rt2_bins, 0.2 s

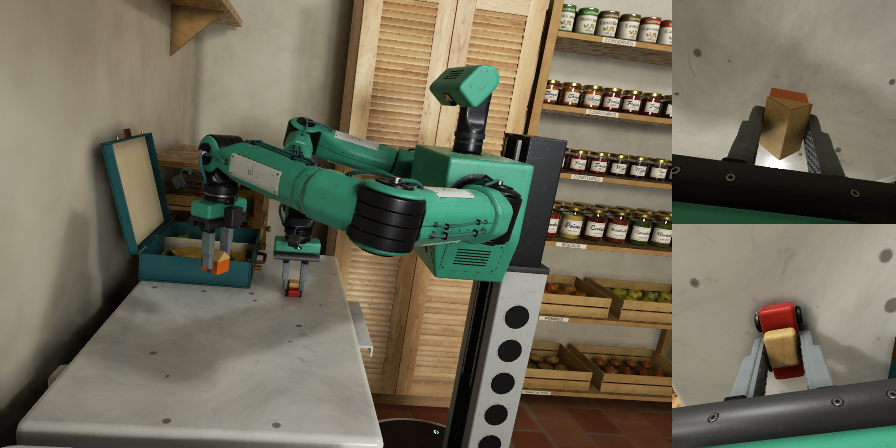R 460 60 21, 0 0 -100, 100 6 0, 29. L 623 285 150, 1 0 -100, -54 -84 0, 37. Base. Camera 499 1226 473, -11 -97 -24, -99 8 11

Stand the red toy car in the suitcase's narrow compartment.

0 128 128 129 128 128 128 193 128 128 128 128 128 128 175 128 128 128
